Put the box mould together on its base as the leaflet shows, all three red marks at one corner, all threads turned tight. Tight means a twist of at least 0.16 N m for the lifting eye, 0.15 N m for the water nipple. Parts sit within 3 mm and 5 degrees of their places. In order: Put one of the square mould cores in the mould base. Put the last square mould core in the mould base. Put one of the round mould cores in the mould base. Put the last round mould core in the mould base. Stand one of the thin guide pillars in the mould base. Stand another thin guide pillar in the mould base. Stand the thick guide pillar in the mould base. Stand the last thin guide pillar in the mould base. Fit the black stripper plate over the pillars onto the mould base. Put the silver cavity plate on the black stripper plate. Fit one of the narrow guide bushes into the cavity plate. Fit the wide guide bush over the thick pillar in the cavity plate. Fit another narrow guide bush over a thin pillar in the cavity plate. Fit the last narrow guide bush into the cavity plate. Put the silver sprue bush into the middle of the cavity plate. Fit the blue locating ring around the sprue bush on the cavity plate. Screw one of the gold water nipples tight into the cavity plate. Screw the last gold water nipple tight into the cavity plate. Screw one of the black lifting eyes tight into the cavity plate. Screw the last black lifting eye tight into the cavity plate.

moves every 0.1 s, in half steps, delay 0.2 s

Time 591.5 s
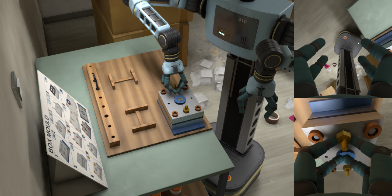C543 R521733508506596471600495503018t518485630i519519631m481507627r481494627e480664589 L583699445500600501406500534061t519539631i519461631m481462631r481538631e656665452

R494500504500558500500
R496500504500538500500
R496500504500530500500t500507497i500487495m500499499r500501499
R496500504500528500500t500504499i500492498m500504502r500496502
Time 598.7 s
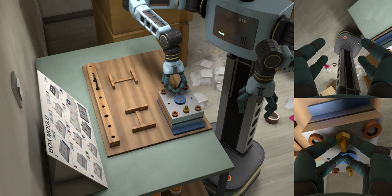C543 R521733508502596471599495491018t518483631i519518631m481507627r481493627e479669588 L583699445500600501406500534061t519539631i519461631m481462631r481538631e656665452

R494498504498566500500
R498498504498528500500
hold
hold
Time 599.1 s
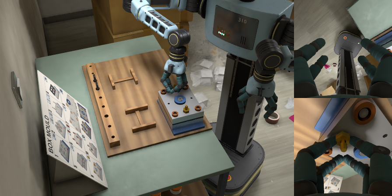C543 R519733509488596473583495445018t518483631i519517631m481507627r481493627e480669585 L583699445500600501406500534061t519539631i519461631m481462631r481538631e656665452

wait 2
R502500502500496500500t500505499i500491497m500499500r500501500
R502500500500490500500t500501500i500499500m500499500r500501500
R504498500500466500500t500498500i500502500m500502500r500498500e501496508
R508498497500438500500t500496500i500504500m500504500r500496500
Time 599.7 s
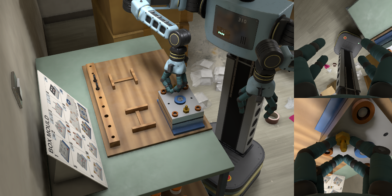C543 R519733509488595473583495445019t518483631i519518631m481507627r481493627e480669585 L583699445500600501406500534061t519539631i519461631m481462631r481538631e656665452

R512498497500404500500t500495499i500506499m500509501r500491501
R514498499500380500500t500494500i500505500m500511503r500488503
R516498501500364500500t500497500i500503500m500511503r500489503
R516498503500356498500m500508503r500491503
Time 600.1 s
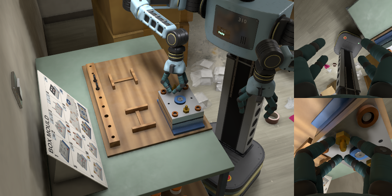C543 R520733508498596471597495478028t518478631i519522631m481512627r481488628e479669588 L583699445500600501406500534061t519539631i519461631m481462631r481538631e656665452

R516498505498354498500t500501500m500505502e500514494
R515498509498354498500m500503501e502514478
R515498511498352498500r500498500e504508468
R513498515498352498500m500502500
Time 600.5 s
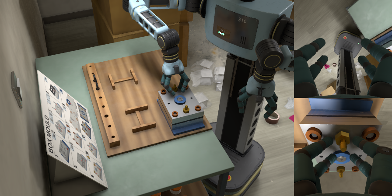C543 R523733509520596479584494554031t518476631i519524631m481522631r481478631e479672588 L583699445500600501406500534061t519539631i519461631m481462631r481538631e656665452

R509500517498352500500r500499500
R506498520498352500500
R504500520500352500500
R500500520500354500500
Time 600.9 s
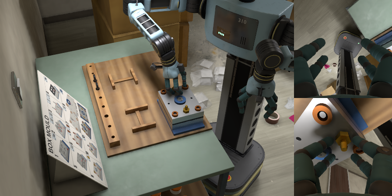C543 R525733511529596500518495598031t518477631i519524631m481524631r481477631e480674581 L583699445500600501406500534061t519539631i519461631m481462631r481538631e656666452

R495498518500354500500
R491498517500354500500e520492446
R489500515500354500500
R487500513500354500500
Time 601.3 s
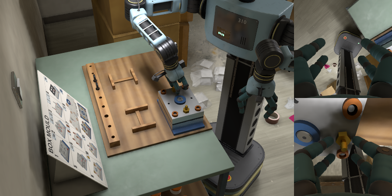C543 R525733515520596521440495580031t518477631i519524631m481524631r481477631e483674572 L583699445500600501406500534061t519539631i519461631m481462631r481538631e656666452

R485500509500354500500
R482498505500352500500
R482498501500352500500
R484498499500354500500
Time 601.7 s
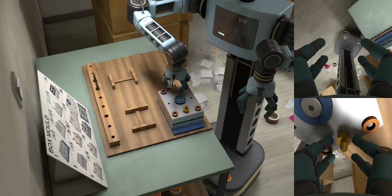C543 R522733516498596529401495511031t518477631i519524631m481524631r481477631e485673566 L583699445500600501406500534061t519539631i519461631m481462631r481538631e656666452

R486498495500354502500e500484502
R487498493500354502500i500499500e495478514
R489500491500354500500t500503499i500494499m500495499r500505499
R491500489500360500500t500504500i500495500m500496500r500504500
